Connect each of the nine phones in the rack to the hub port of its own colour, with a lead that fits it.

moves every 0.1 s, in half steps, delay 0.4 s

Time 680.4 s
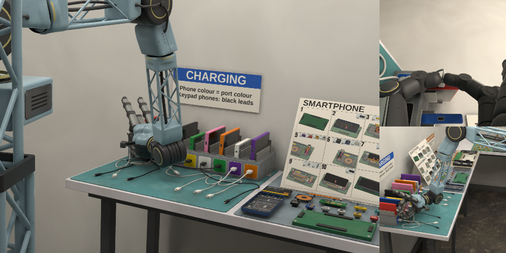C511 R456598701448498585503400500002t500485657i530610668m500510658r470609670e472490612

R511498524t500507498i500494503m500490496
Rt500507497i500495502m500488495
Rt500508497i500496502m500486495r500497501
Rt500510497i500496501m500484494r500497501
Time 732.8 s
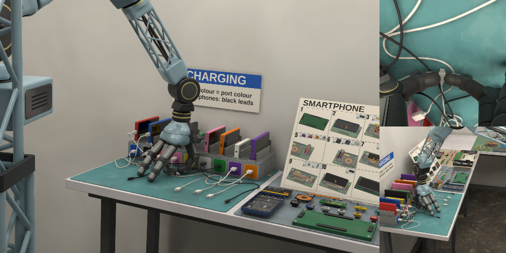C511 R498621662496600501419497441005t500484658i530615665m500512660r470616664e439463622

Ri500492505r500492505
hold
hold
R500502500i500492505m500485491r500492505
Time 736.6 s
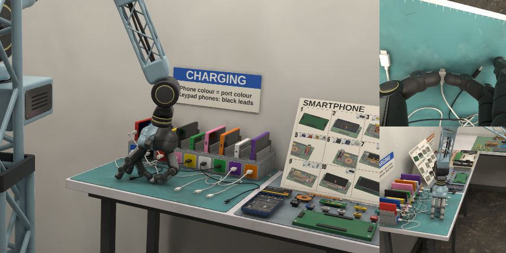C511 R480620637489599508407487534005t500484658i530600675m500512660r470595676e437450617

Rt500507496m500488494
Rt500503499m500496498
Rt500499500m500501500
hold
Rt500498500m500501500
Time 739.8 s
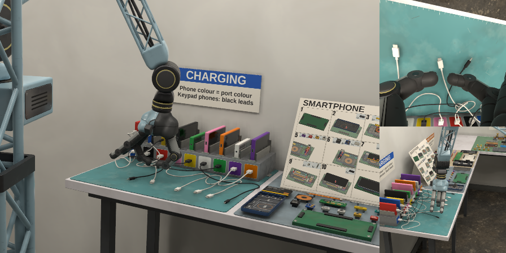C511 R480608637490599510408487537015t500480658i530620661m500518660r470618663e432439612

R500470498517536503500i500503497r500504496
R500468498517540505500r500502498
R498464498520546508500r500501499e482474483
R498462498522552510500
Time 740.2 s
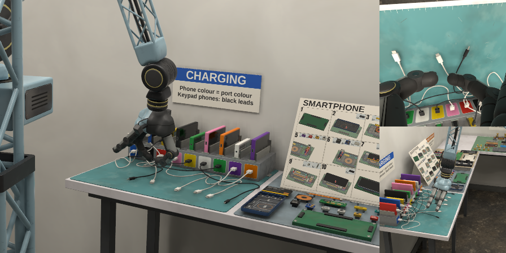C511 R480603637497597525421482559015t500480658i530623658m500518660r470623659e440430601

R498462500521558514500
R500462500518564519500
R502466500515566523500
R500472502514564526500
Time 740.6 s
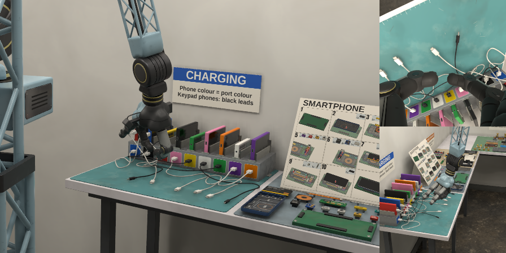C511 R480596636504592538445470578015t500480658i530625657m500518660r470625657e438424596

R498478502508564529500
R500484502502566530500
R500492502498566529500
R499500504494566530500
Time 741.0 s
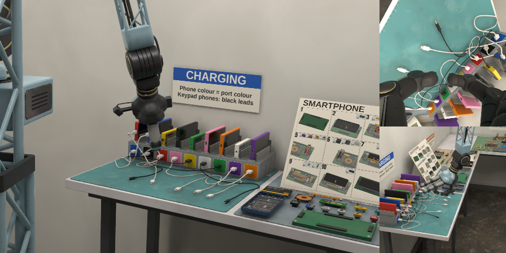C511 R480588637512588546492454589015t500480658i530625656m500518660r470624657e438418590

R501508506488566529500
R503514505481564526500
R501522506476562523500
R499528506474562520500
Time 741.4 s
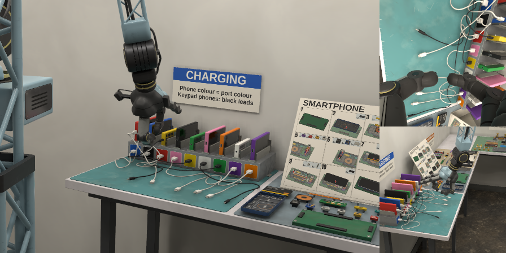C511 R480586637514590541545457578015t500480658i530625656m500518660r470625657e444415582

R499534506471562516500
R499536506468560513500e511550551
R499542506463556510500e507560562
R501546506460554506500
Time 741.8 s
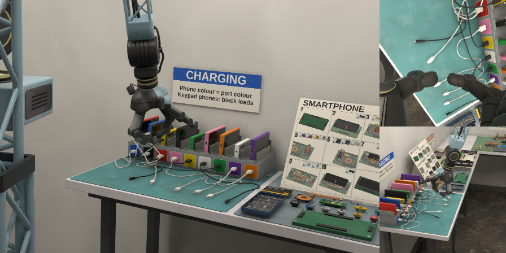C511 R480590638512597521584479550015t500480658i530625656m500518660r470625657e453419581

R502548508458552503500
R502546508457548499500
R501540504460540496500
R500534502468530494500
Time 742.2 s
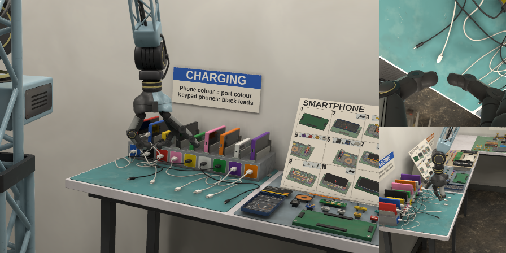C511 R480598638505600492599496511015t500480658i530625656m500518660r470625657e454431594

R500526502479518496500
R500516502487508497500
R500508500
hold
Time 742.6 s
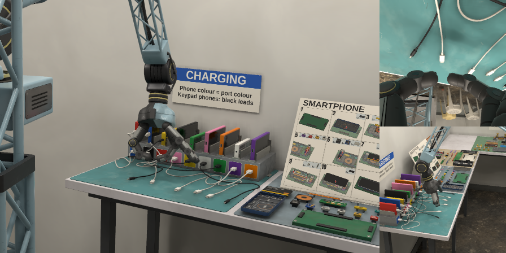C511 R481606639498594465598495480015t500480658i530625656m500518660r470625657e452446607

hold
hold
R502506498
R501514494500502500500
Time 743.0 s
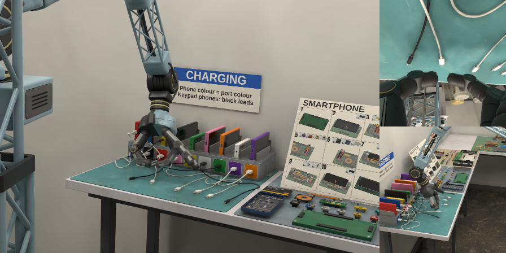C511 R480610639496589455596490472015t500480658i530625656m500518660r470625657e451454613

R503524493
R503532493
R501534496e513524503
R500530498e513522503
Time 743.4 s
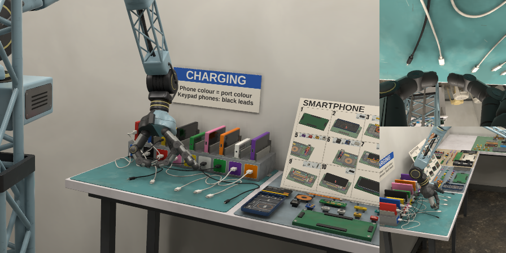C511 R480611639497589455596490473015t500480658i530625656m500518660r470625657e451454613

R500524500e507518505
R500518500e503514505
R500510500e500506502
Rt500499500e500502500
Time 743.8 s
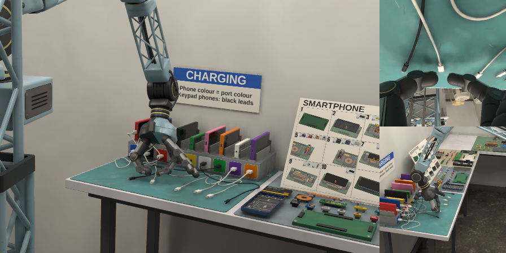C511 R481618638496589455595490472015t500480658i530625656m500518660r470625657e453460614

R500502500
Rt500499501
Rt500501501m500499500
R500502500t500504501m500495500
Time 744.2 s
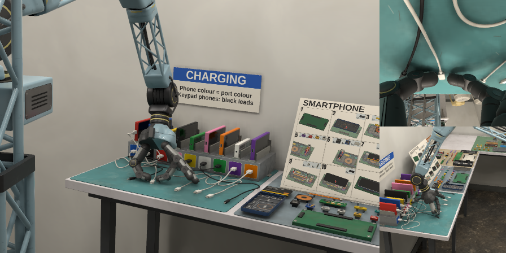C511 R481621638496589455595490472015t500480657i530625656m500518660r470625657e454462615

R500504500
Rt500504500m500495500
R502504500t500503501m500495500
Rt500498501m500500501
Rt500500499i500498502m500496498r500498502
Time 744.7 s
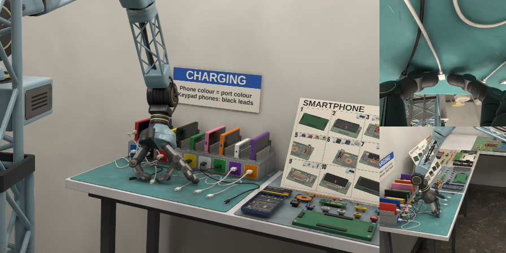C511 R481621638496589455595490472013t500481657i530625656m500517660r470625657e454462615

Rt500503498i500493506m500493495r500493506
Rt500505497i500493506m500490494r500493506
Rt500505498i500492506m500491495r500492506
Rt500506498i500492506m500490495r500492506
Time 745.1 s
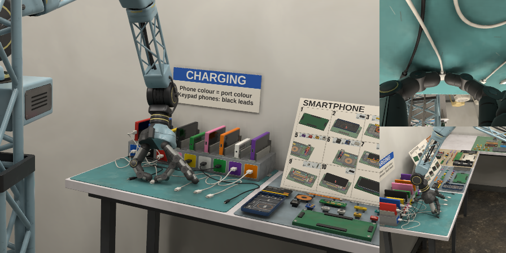C511 R481621638496589456595490472006t500483657i530625656m500513661r470624657e454462615

Ri500492506r500492506
Ri500492506r500492505
R500500498r500492505
R500496498496500503500i500492506r500492505
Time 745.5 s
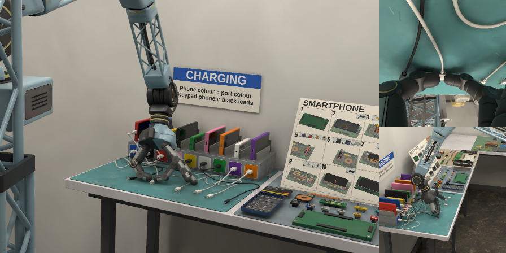C511 R481621638496589456595490472006t500483657i530620661m500512660r470618663e454462615

R498488500495500503500r500492505
R498484500495500503500t500507496i500492505r500492504
R500480500492500502500i500492505
R502478500492502502500t500505497i500492505m500494497r500496502
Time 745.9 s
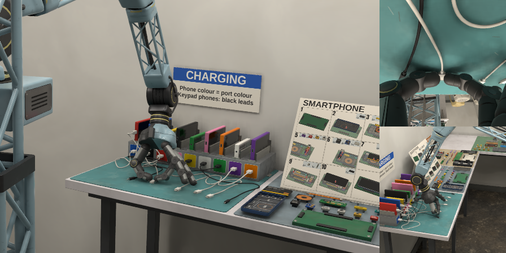C511 R481621638497589455595489472005t500483658i530617664m500512660r470607670e453462615

R500480502494500501500t500503498i500492505m500497498r500497501
R500484500494500501500i500493504r500499500
R500490500i500496502r500501499
R500496500m500496498r500503498
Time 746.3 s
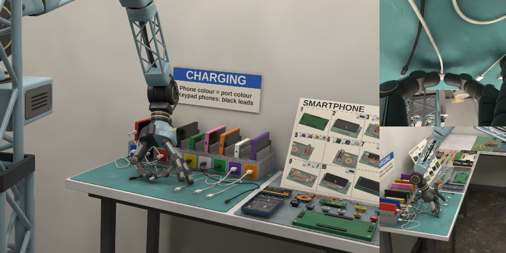C511 R481617638495587451595489472005t500483658i530607670m500512660r470598675e452461615

hold
hold
hold
R500486502t500505497m500493497r500502500
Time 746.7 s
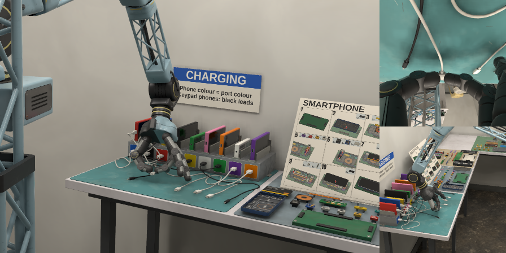C511 R481614638495586448595489472005t500483658i530600674m500512660r470596675e452461615

R501472506502498500500t500506497i500498500m500491496r500500501
R500466510512488499500i500497501r500497502
R501472512527476500500t500507497i500497501
R503474514539462500500t500507496i500498501m500490495r500496501
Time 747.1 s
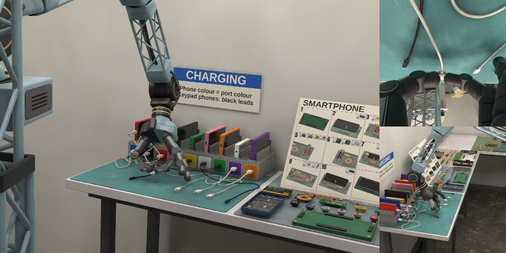C511 R481613638495585448595489472005t500483658i530600674m500512660r470599674e452461615

R501476514547454498500t500509495m500488493r500498501
R501478516550448496500t500510494m500485492
R501482516550444494500t500511493i500499501m500483490
R501484516550442494500t500512493m500481489r500499500
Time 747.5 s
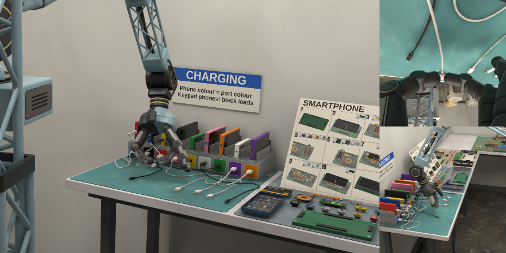C511 R482607641502593464599493488005t500484658i530596675m500512661r470596676e450447609

R504486518547442492500t500513491m500480487
R506488517545440490500i500499500
R506490519545440489500
R506492519545440489500e519502492
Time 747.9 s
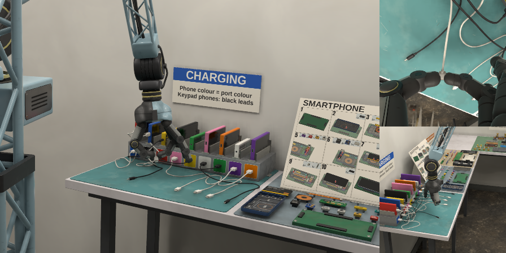C511 R482603645513599502596486525005t500484658i530596676m500512661r470595676e450432597

R508494519543440489500e534516495
R508496521543440489500
R511496522545440489500
R513496524545440490500
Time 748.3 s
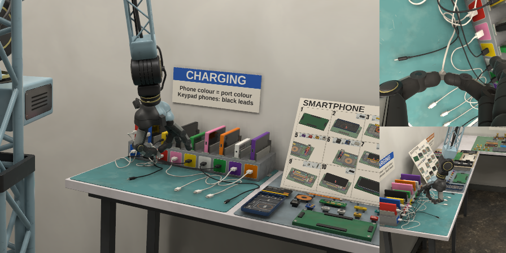C511 R483601650512591540574465557005t500484658i530594676m500512661r470595676e452429593

R514496526547442490500
R514498528549444492500
R514500528552444495500
R516500529555446499500
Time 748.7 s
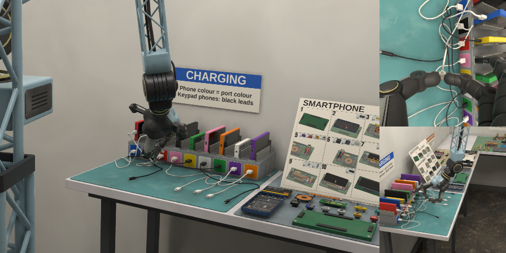C511 R484599656495574568541440569005t500484658i530595676m500512661r470595676e465437591

R517502531556452503500
R515504532554458505500
R515504532553464507500
R518506535549470508500
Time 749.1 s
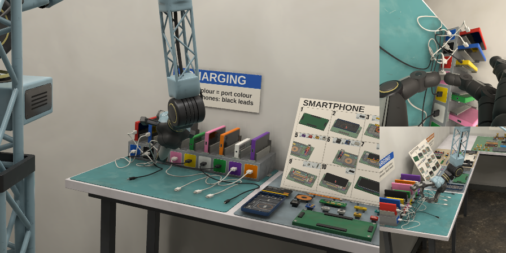C511 R486597663467546582511415552005t500484658i530595676m500512661r470595676e483455587

R519508541545476509500
R519510541532484507500
R518510537
R512506526504500501500
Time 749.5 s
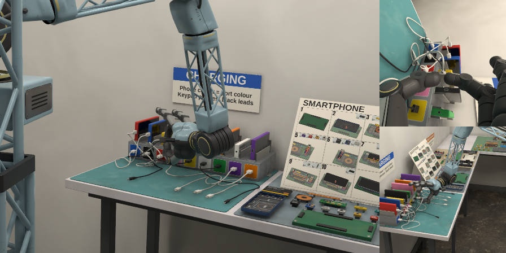C511 R489596670442513581504402519005t500484658i530595676m500512661r470595676e495481586

R503502514t500513492m500478486
R501502504t500512494m500481488
Rt500508496i500498501m500486492r500498501
Rt500510495i500499501m500484491r500499501
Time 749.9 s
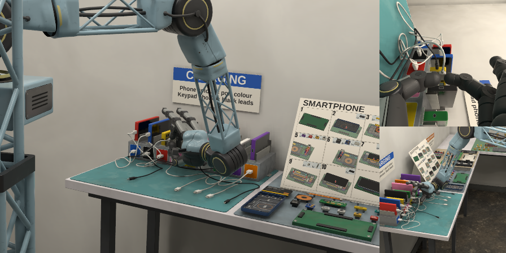C511 R492597677436500577506400505005t500484658i530595676m500512661r470595676e497495587

R500500500t500508496m500487493
R502500502t500507496m500489494
R503500504
R505500505500502498500t500508496m500487493
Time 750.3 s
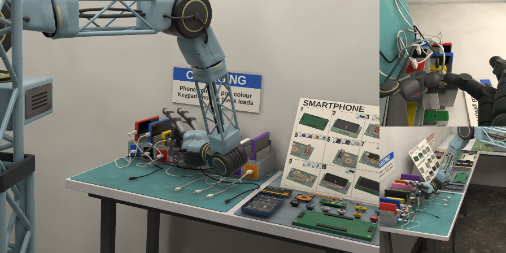C511 R492598678436500577506400505005t500484659i530594677m500512661r470594677e497496587

R508500509t500509495i500501499m500485492r500501499
R510498510498502498500t500510494m500483490
R510500510498502498500t500512493m500481489
R510498508t500513492m500480487
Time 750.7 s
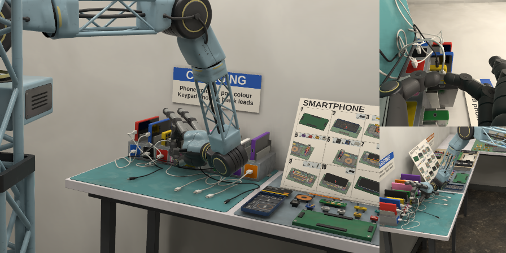C511 R493598679437500577506400505005t500484659i530594677m500512661r470594677e497496587

R508498507t500515491m500478485
R506498507502500498500
hold
Rm500477485
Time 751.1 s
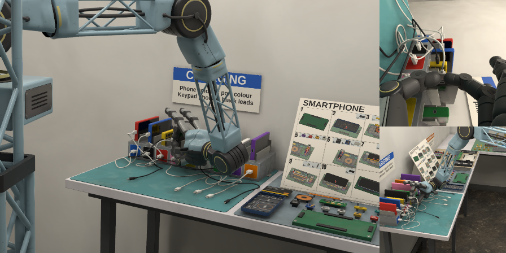C511 R494598680438502578506400507004t500484659i530594676m500512661r470594676e497496587

R502500502
R502500502502498498500
hold
hold
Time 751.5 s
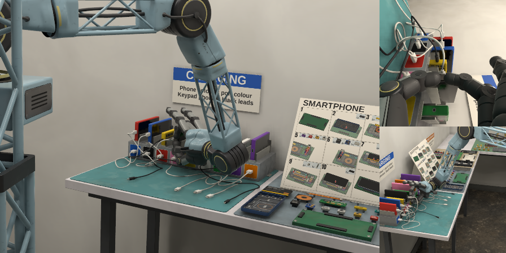C511 R495597681439502579506400507004t500484659i530595676m500512661r470595676e497496587

hold
R502500502
R503500504
hold
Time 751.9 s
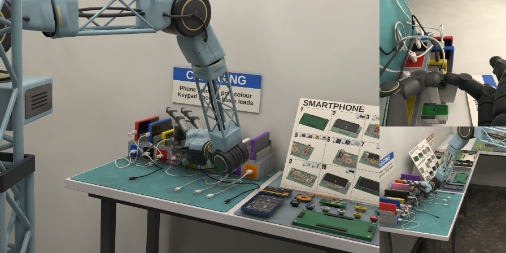C511 R495597681439502579505400507004t500484659i530595676m500512662r470595676e497495587

R502500502
R502500502
hold
hold
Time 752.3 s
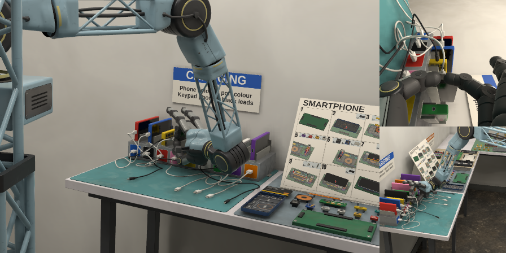C511 R495597681439502579505400507004t500484659i530595676m500512662r470595676e497496588

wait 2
R500502502
R498502502
R498502502
hold
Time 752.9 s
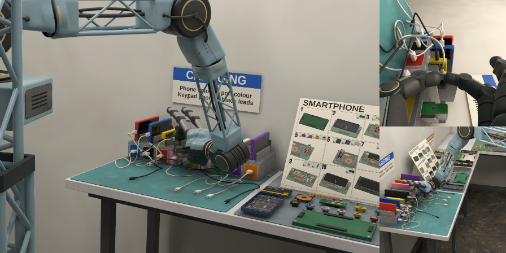C511 R496597681439502579505400507004t500484659i530595676m500512662r470595676e497496588

R499500504
hold
R499500504
hold
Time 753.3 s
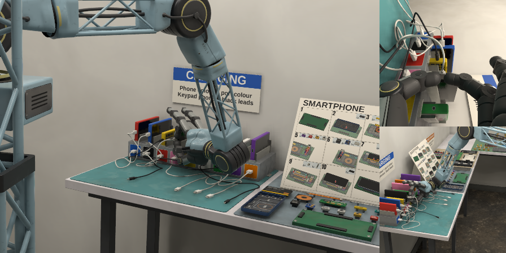C511 R496598682439503579505400507004t500484659i530595676m500512662r470595676e497496588

R501502504
R501502506
hold
R501500506
R502500508
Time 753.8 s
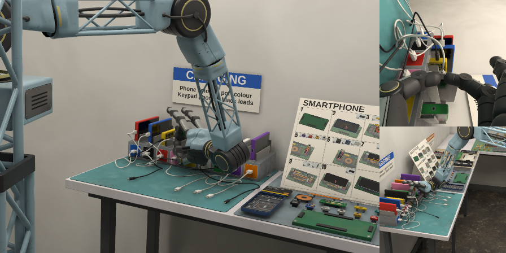C511 R496598682439503579505400507004t500484659i530595676m500512662r470595676e497496588

hold
R502500508
R502500510
hold
R502502510
hold
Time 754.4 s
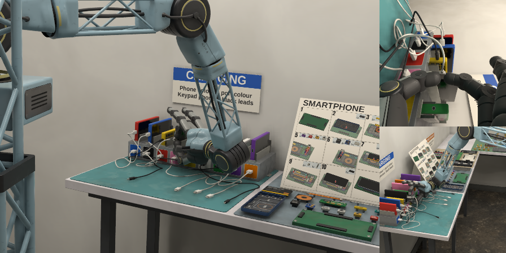C511 R496598682439503579505400508004t500484659i530595676m500512662r470595676e496496588

hold
hold
R502502510
hold
R502500512
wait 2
